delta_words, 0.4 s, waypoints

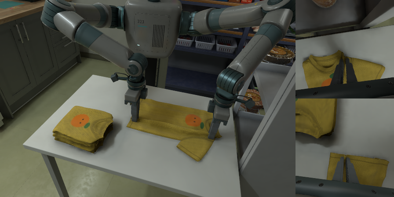R -24 597 643, 0 100 0, 28 0 96, 9. L 293 597 559, 0 100 -1, -27 -1 -96, 9. Base. Camera 612, 3 60 80, 100 -5 0

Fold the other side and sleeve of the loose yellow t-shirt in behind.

R right 2 down 3 away 8 tipaway 0 close 5 L right 3 down 3 away 7 tipaway 0 close 5
